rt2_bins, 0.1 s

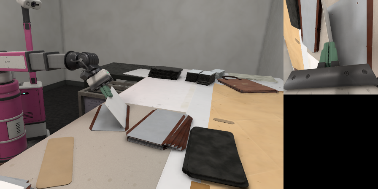R 649 499 103, 61 31 -73, -32 -74 -59, 1. Camera 1484 242 377, -86 43 -29, 43 90 4

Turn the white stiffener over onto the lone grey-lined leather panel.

0 127 128 128 128 128 129 145
